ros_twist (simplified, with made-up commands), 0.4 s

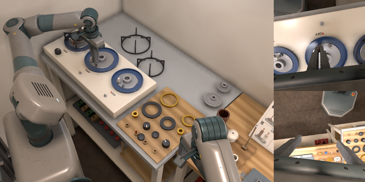R 432 -261 274, 0 0 -100, 0 100 0, 128. L 394 532 103, -1 0 -100, -27 96 0, 6. Base. Camera 108 -522 1135, 28 58 -77, 90 -44 0

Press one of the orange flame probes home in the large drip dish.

right_twist: {linear: {x: 0.000, y: 0.000, z: 0.000}, angular: {x: 0.00, y: 0.00, z: 0.00}}
right_gripper: {position: 0.128}
left_twist: {linear: {x: 0.000, y: 0.000, z: -0.015}, angular: {x: 0.00, y: 0.00, z: 0.57}}
left_gripper: {position: 0.000}
cmd_vel: {linear: {x: 0.000, y: 0.000}, angular: {z: 0.000}}
